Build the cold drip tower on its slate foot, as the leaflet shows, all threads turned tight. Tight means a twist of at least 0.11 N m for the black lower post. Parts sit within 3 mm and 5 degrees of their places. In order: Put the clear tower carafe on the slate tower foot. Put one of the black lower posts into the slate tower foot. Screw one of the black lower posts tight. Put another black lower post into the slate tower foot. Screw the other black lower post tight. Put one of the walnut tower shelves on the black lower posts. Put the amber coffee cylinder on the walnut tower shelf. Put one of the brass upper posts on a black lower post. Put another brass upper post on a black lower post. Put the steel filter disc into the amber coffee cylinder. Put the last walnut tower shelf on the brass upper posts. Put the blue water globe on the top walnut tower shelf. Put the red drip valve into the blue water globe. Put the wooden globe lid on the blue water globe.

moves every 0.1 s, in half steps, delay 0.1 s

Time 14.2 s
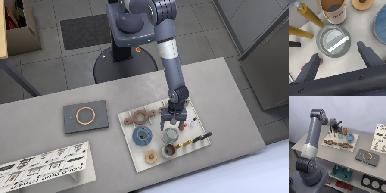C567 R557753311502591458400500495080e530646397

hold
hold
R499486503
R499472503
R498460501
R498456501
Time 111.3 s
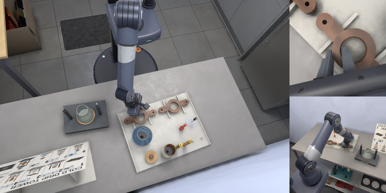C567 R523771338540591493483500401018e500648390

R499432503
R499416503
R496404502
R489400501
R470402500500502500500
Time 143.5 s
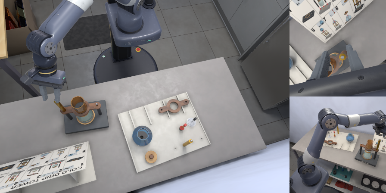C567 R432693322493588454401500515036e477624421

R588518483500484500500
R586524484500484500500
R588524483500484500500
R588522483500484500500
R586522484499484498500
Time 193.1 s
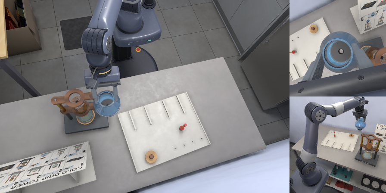C567 R481678319507591458401501485057e494618426

R421444535498518501500
R421446535499518503500
R423466534501518502500
R430494530500516500500
R454518520500510500500
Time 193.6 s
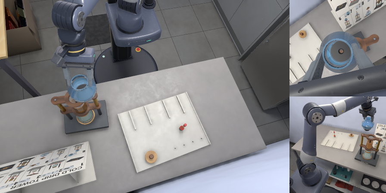C567 R460666328500591458400500502057e490616432

R479532511
R495536503500502500500
R498530501
R499516503
hold
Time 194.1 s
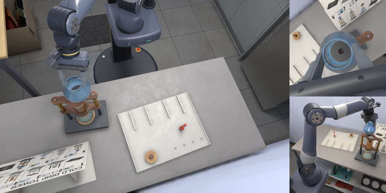C567 R455675330498591458400501506057e488616433

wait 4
R503498501
hold
hold
hold
R484502499
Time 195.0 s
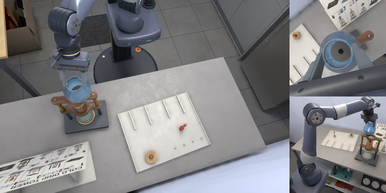C567 R455675330498591458400501505057e489616433

R469506496
R468512494
R478516496
R491516500
R498516501
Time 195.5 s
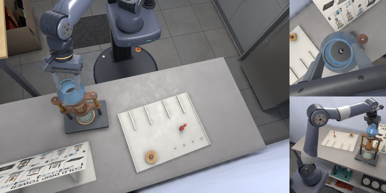C567 R449678328498591458400501505057e486617430

R501516502
R501518502
R501518502
R501516502
hold
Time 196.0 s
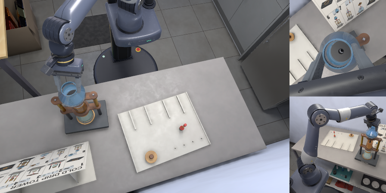C567 R449684328498591458400501506057e485618429

R499500503
hold
hold
R501502502500500500517
hold
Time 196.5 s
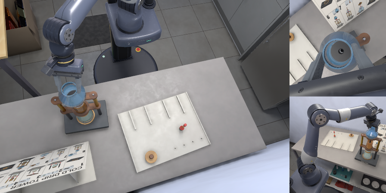C567 R449684328498591458400501506057e485618429

hold
hold
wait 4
R500494500
R501480502
R501462502
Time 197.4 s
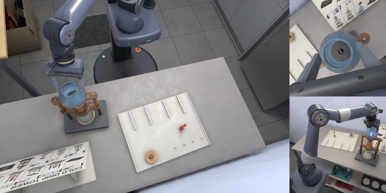C567 R449684328498591458400501506074e485618429

R501444502
R505436502
R529446499503494501500
R556468495506488503500
R579504492508486503500
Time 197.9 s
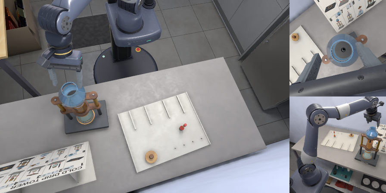C567 R451671328499591458400500504074e487617430

R593532492508484503500
R596546493509482504500
R596548493509482504500
R595548491508482503500
R596548493508482503500
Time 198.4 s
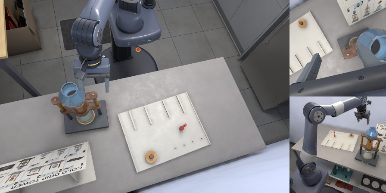C567 R476678326501594466401497488074e494617428

R596548493508482503500
R596550493510482502500
R593548492510482502500
R596548493508482503500
R596546493508482503500
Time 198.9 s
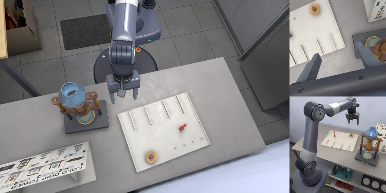C567 R502692324503597475404496471074e501619422

R596546493508482503500
R593546492508482503500
R593548492508482503500
R593548492508484503500
R596546493508484503500
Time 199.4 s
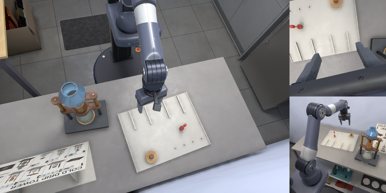C567 R528705321504599483411496455074e511626412

R596546493508482503500
R593546492508482503500
R591548493510482502500
R591548493508482503500
R591550493508482503500
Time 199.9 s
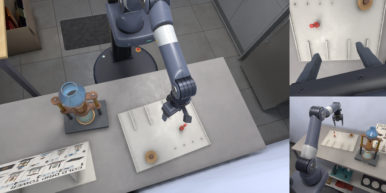C567 R554718319502600493419497441074e525639401

R585552494508484503500
R568562496505488502500
R551568498504490500500
R529562499503494501500
R512552498
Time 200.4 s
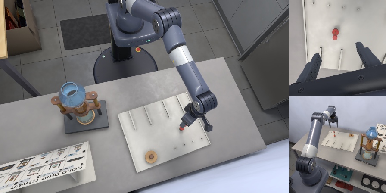C567 R575735317500600500428500430074e538658392

R504538500
R498528501
R498516501
hold
hold
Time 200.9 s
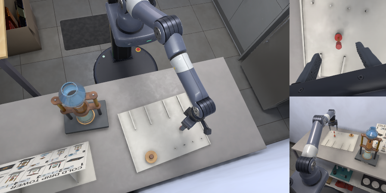C567 R576745317500600500429500430074e540664390

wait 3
R496498500
hold
R496496502
hold
hold
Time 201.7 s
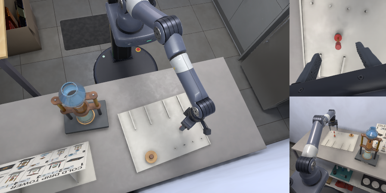C567 R576745317500600500429500430074e539664390

R496514502500498500460
R496526500500498500460
R497532499500500500460
R498528501500502500468
R498524501
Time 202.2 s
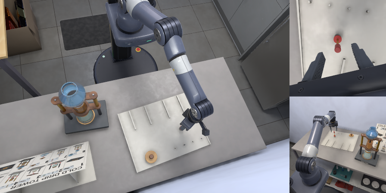C567 R576750316500600500429500429053e540666389

R498520501
hold
hold
R498498501
hold
